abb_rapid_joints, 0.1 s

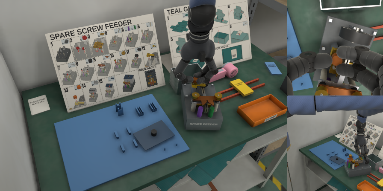R joints 94 56 -123 108 -65 -8 -97, 648 -427 136, -3 -6 -100, -55 -84 6, 6, tips 0 -16 158, 15 12 160, -15 12 159. Torso joints 897. Base. Camera 268 198 734, 52 -51 -69, -69 -72 0
MoveAbsJ [94.2,55.9,-123.2,107.9,-64.6,-7.8,-96.8], vmax, fine, tool0;
g_MoveTo 5.6;
Set_thumb [0.0,-16.1,157.9];
Set_index [15.2,11.7,159.8];
Set_middle [-15.2,12.3,159.2];
Set_torso [896.9];
Set_base [0.0,0.0,0.0];

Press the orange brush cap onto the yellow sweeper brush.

MoveAbsJ [94.2,55.9,-123.1,107.9,-64.6,-7.7,-96.8], vmax, fine, tool0;
g_MoveTo 0.0;
Set_thumb [0.0,-13.8,156.4];
Set_index [15.2,9.0,158.6];
Set_middle [-15.2,10.8,158.3];
